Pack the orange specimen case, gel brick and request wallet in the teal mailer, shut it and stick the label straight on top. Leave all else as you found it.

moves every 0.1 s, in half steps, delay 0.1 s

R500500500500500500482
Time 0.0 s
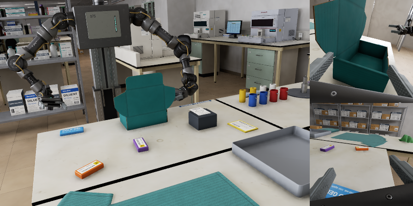C518 R353610589556507417422471445110e280555654 L509619630421507439439505579110e545557714

R503490485507502503500 L515488503504492499500
R507472459520504506500 L537466508508478498500
R510454438531506509500 L559446513512464497500
R514444429538508512500 L573434516516456498500
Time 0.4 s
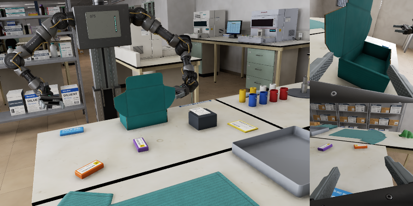C518 R354607583554517417421474444092e278551651 L514615631428511431431503572110e548553719

R517440422542508515500 L580428518518452498500
R516438420542506515500 L582428518518452498500
R512442427540506513500 L576434517516456498500
R509448434538508512500 L568440517514460499500
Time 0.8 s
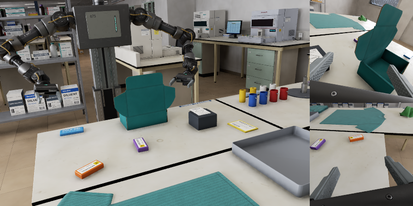C518 R358594567546545424420484442092e273532639 L531599635456522413410496544110e557537738

R508450437536508512500 L566442517514460497500
R509452440536506512500 L568442517514460497500
R509454442536506512500 L566444517514462499500
R510450436538506514500 L570440519516460498500
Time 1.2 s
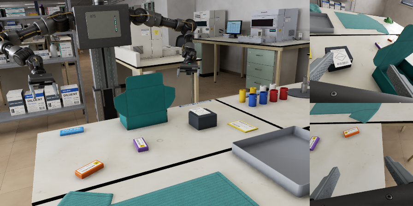C518 R359582553538566435418492444092e276521627 L546587638484533407401495515110e561521747

R511446432541508515500 L577436521518456498500
R509452442536508514500 L580434525518454496500
R508462457527506510500 L580430526518452496500
R505480478518502506500 L566442526514460497500
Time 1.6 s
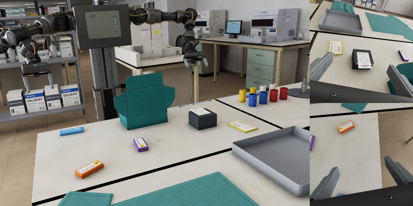C518 R361571539528584453415499447092e291515610 L562573643515545412402497482110e563502751

L545456518510472498500
L527474510506484499500
L511488504
hold
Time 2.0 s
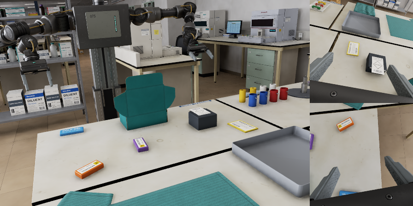C518 R361569538526587457415500448092e297512605 L571564646531550419407500464110e563492753

hold
hold
hold
B500500501
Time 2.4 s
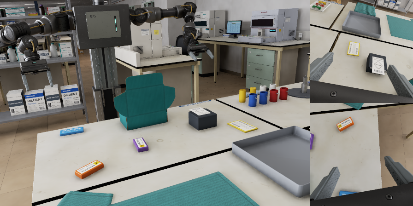C518 R362570538526587457415500447092e297513605 L571565646531550419407500464110e563491753

B500500507
B501500518
B502500532
R506498499 L505502503500498500500 B503500543
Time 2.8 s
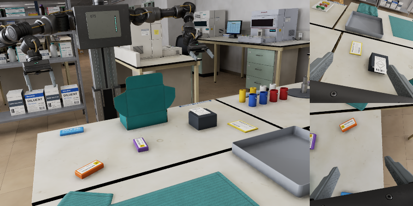C518 R368570536528587458417500444092e299513603 L573564652534550420408500461110e562491756

L505502505 B503500554
R504498501 B504500561
B504500567
R500500502 L499498502 B505500573
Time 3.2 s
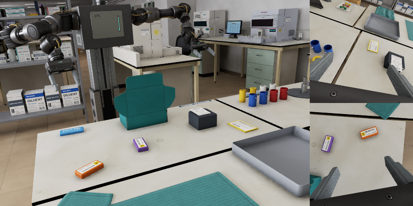C518 R401570531534587464427500431092e320513586 L584565681548550428416500445110e555491779

B505500576
L500500502 B505500576
B504500574
B504500571
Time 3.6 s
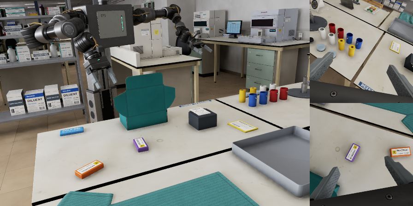C518 R446570533542587473445500416092e354513568 L589565721563550440431500427110e539491810

B504500567
B504500560
L500500498 B503500550
B503500538
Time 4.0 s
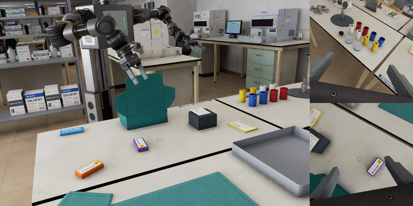C518 R482570544546587481462500407092e386513560 L586565756573550454447500415110e518491833

R497500497 L499498496 B502500527
R495500497 L499498496 B501500515
R493500497 L499498494 B502500502
B507500486
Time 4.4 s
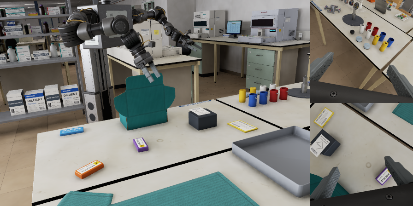C518 R495570549547587485469500405092e401513558 L584565767577550459453500412110e508491842

B515500471
R503504493500502500500 L505502495 B523499457
R504506491 L508504490 B531499446
B535498439
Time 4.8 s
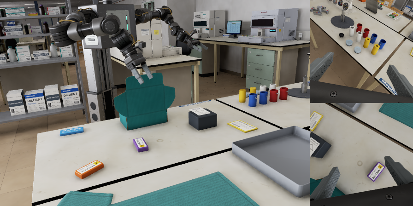C518 R482569537546586479459499409092e393513556 L594564745572549451444500417110e523492831

R501504496 B538498433
R494500499 L498496499500502500500 B539497429
L496496499 B538498431
B535498436
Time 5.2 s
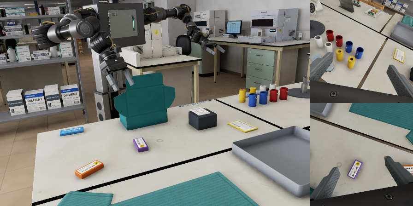C518 R457570515540587470441500419092e374513553 L610565695560550437428500431110e557492796

B530498446
R500498502 B525499456
L497498507 B517499472
R501496506 B508500486
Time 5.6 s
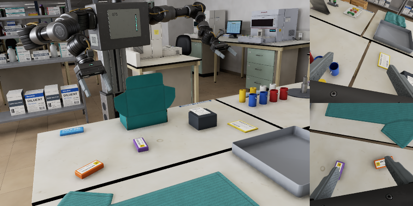C518 R436570502535587465429500429092e358513553 L614565657550550429418500443110e580492761

R502494508 L499498513
hold
hold
hold
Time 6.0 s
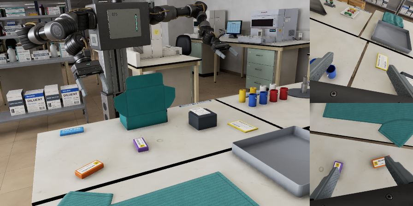C518 R434569502535586464428500430092e356513553 L614564655549550428417500444110e582491756

hold
hold
R500508500e500508500 L498508500e500508500
R499518504e500520500 L499518504e500520500
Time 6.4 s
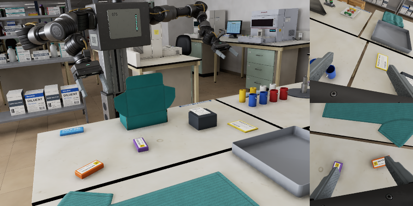C518 R434570501535587464428500430092e356513553 L614565654549550428417500444110e582491756

R500530502e500532500 L500530502e500532500
R500540500e500540500 L502542500e500542500
R500552498e500546500 L500552498e501550498
R500554498e498548500 L500554498e501552498
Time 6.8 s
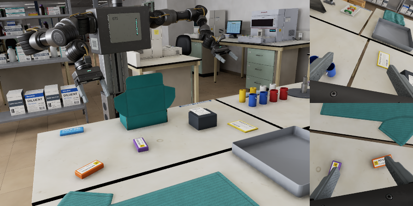C518 R434578502535587464428500430092e356519553 L614573655549550428417500444110e582498756

R500550500e500548500 L500550500e500550500
R500542502e500546500 L500542502e500544500
R500540502e500544500 L499540502e500542500
R500540500e500542500 L498542500e500542500
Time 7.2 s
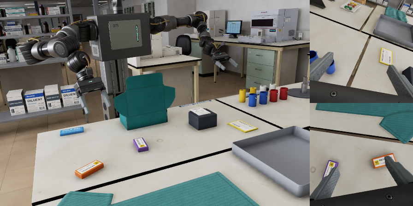C518 R434588502535587464428500430092e356529553 L614583655549550428417500444110e582509756

R500542498e500542500 L500542498e500544500
R500542498e500542500 L500540498e500542500
R500542500e500542500 L500542500e500540500
R500542502e500542500 L500542500e500542500
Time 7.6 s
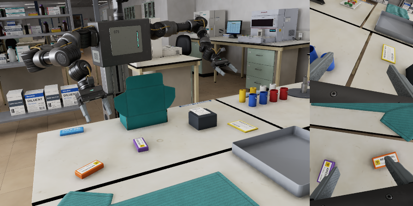C518 R434598501535587464428500430092e356539553 L614593654549550428417500444110e582518756

R500540500e500542500 L500542502e500542500
R500540500e500540500 L500540500e500540500
R500540500e500540500 L500538500e500540500
R500536500e500538500 L500536500e500538500
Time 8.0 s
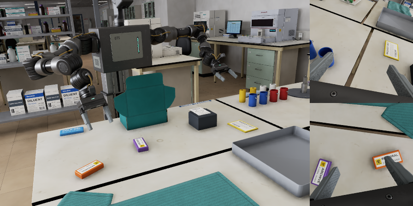C518 R434607502535587464428500430092e356548553 L614602654549550428417500444110e582527756

R498532500e500536500 L498534500e500534500
R500524500e500530498 L498524500e498526500
R500512500e501516498 L500512500
hold
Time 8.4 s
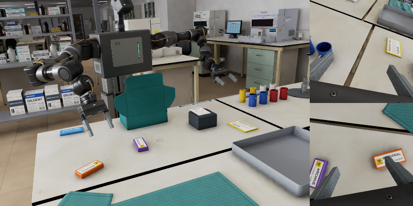C518 R434613502535586464428500430092e356555553 L614608654549550428417500444110e582534756

hold
hold
hold
R493510489500518500500 L498510474505502503500
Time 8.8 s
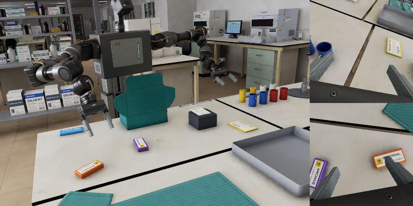C518 R434613502535587464428500430092e356556553 L614608654549550428417500444110e582534756

R485520481502536500500 L497520443510504506500
R482524477502544500500 L498528420512504507500
R484524475502546500500 L496530411516504508500
R482524475500546500500 L495530407516504508500
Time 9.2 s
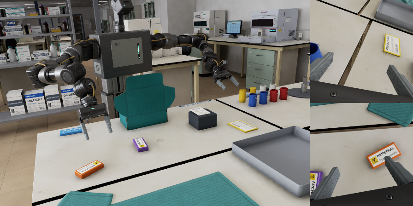C518 R431616498525587457413501451092e358557552 L614612642544557431416500446110e584547752

R480524476500548502500 L494530405517504510500
R480524476502548501500 L492532405517506510500
R482524477502548500500e540492488 L492532405519506510500
R480524478500548500500e540478487 L492534405518506508500
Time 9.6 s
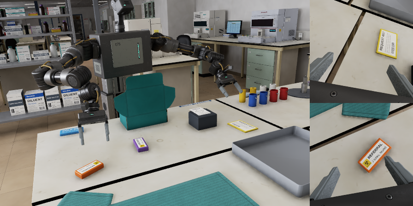C518 R427622493508588452401501485092e365559551 L612619621537568437414501450110e588568732

R480522478500546500500e546478487 L492530405516506508500
R481522480502546501500e551484488 L492530405517504510500
R481522480502548501500e555486489 L495530407517504510500
R481524480502548500500e560494492 L495532407516506508500
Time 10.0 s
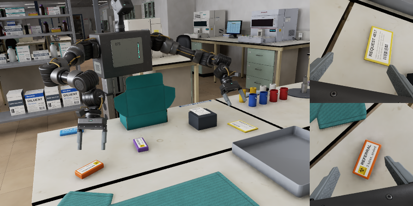C518 R423627488491588453402501520092e375555548 L611625600530578445412501453110e587576704

R481522480500546500500e556498495 L495530409516506508500
R481522482500546500500e561504498 L494528411516504508500
R481522482502546501500e570510502 L493526415514504507500
R484520485502538501500 L497520435512502506500
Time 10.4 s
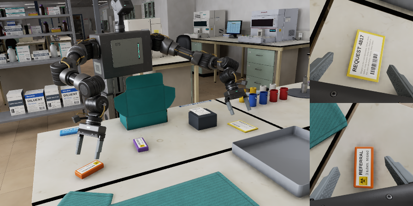C518 R419632483476588460415501553092e388555546 L609632580522586453409500458110e582575676

R489514490500530500500 L500514457507502504500
R493506496500518500500 L502506481
R498500500
hold
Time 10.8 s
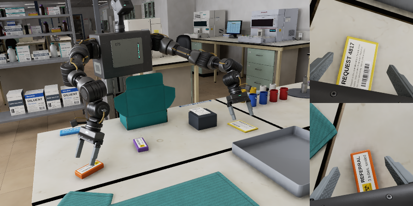C518 R417634481468589466427500568092e399557547 L609635572519588457409499459110e576570660

L500500502
hold
hold
R500520500 L500520502502498500500
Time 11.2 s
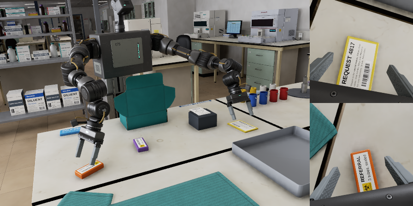C518 R417634481468589466426500568092e399557547 L609635572519588457409500459110e576570660

R500538502498498500500 L499540504
R500546500 L499546502
R500542498 L500542500
R500534500 L498534500
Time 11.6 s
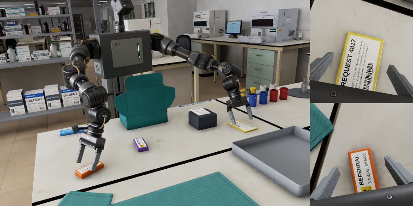C518 R417642481468588465426500567092e400560548 L609642572520589458409500458110e574573660

R500526502 L500526502500500498500
R500514502 L500514502
hold
L500500500
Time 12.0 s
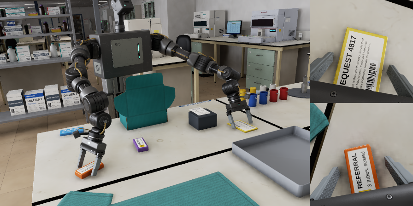C518 R417647482468588465426500567092e402564549 L609647573520588458409501458110e573575659

R500500498500500500460 L500500500500500500476
R500500500500500500460
R500498500500500500460
R500498500500500500463
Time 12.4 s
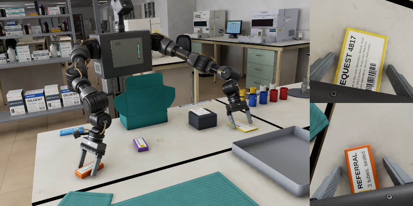C518 R417647481468588465426500567078e402564549 L609647572520588458409501458099e573575659

R500500500
hold
R498496500 L500496500
R500474500 L500476500500500500496
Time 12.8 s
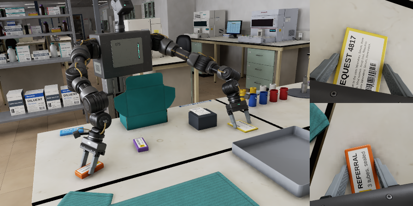C518 R417647481469588465426500567051e402564549 L609647573520588458409501458089e573575659

R500450500500500500496 L500454500
R500444502 L500438500
R500456502 L498430500
R500476500 L498424500
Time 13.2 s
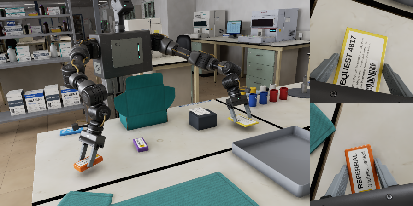C518 R417637482469588465426500567051e399559548 L609637572520588458409501458089e575572660

R500492500 L500426500
L500442500
L500460500
L500480500
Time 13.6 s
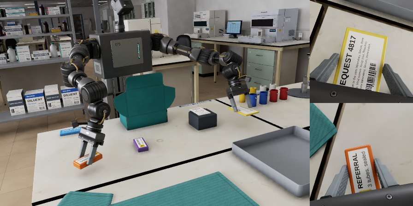C518 R417635481468588465426500567051e399557547 L608623572520588458409501458089e578565661

hold
hold
L500500500
hold
hold
hold
L500498502
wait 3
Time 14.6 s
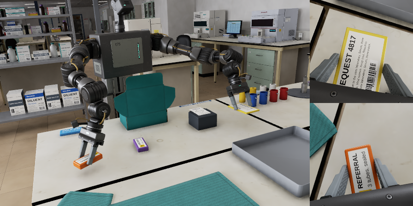C518 R417635481468588465426500567051e399557547 L609621572520588458409501458089e578564661

B497500499
B488500495
L499498502 B474500489
B461501484
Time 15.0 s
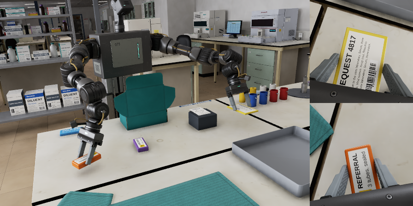C518 R414636484468588466427499568051e397557549 L606622573519589458409500459089e577564661

B451501479
R490490509 L490490509 B444501476
R492492510 B440501475
L500498502 B438501473
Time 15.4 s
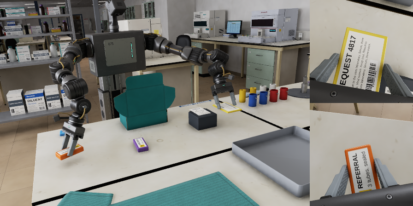C518 R388635506466588468431500573051e378557569 L586621582517588456406501465089e565564671

B440501474
B446501476
B453501479
B464501484
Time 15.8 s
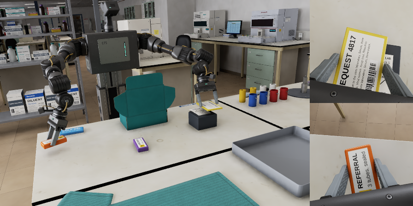C518 R361635532464588470437500578051e355557597 L565621592513588455404501473089e550564683

R505500497 L502502500 B475500490
B489500496
R507504494
L505506495
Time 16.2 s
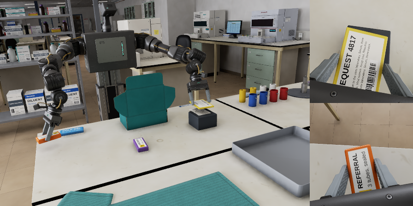C518 R353635542463588471439500579051e347557610 L557621597512588455403501475089e544564689

hold
hold
hold
hold
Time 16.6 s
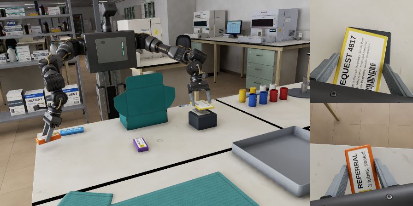C518 R353635542463588471439500579051e347557610 L558621596512588455403501475089e544564689

hold
hold
hold
R523486519500488500500
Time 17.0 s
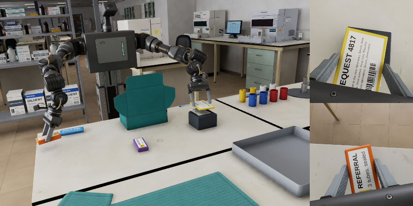C518 R353635541463588471439500579051e347557610 L558621596512588455403501475089e544564689

R549472536500476500500
R567464548500470500500e469470499
R579460556500464500500e485452495
R582460561500462500500e494438493
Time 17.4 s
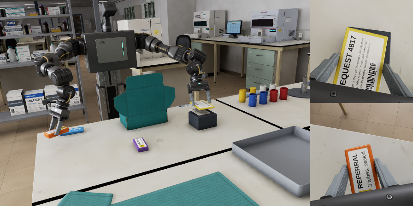C518 R364630549469588464426500567051e342555610 L558621596512588455403501475089e544564689

R584462560502462500500e506434492
R585468564502462500500e519438493 Le500504500
R587472564502462500500e532438495
R589482565502460500500e542440496
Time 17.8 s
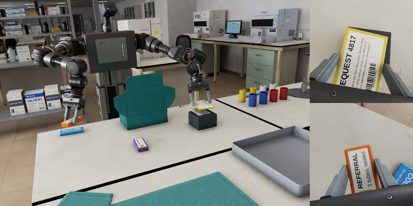C518 R383622562480588457410501543051e343542608 L558621596512588455403501475089e544564689

R589488565502460500500e553438500
R587494566500462500500e560450502
R587498566500462502500
R589498563502462500500
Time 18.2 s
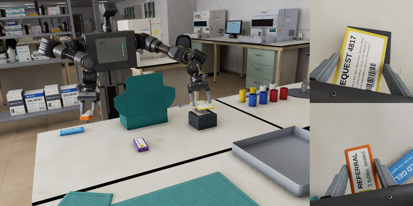C518 R402620576493588453401500515051e353529608 L558621596512588455403501475089e544564689

R589502565502462500500
R589502565500464500500
R593500564500464500500
R594500560500468500500e566500511
